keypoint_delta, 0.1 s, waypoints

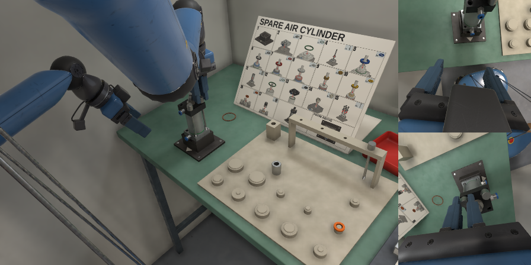R -68 458 743, -1 100 0, -85 0 -52, 15. L -237 476 679, 45 86 22, 45 0 -89, 80. Base. Camera 1431, -10 61 78, 99 15 0

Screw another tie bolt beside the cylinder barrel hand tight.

R500500500501500484500500517 L500500500 B500501500
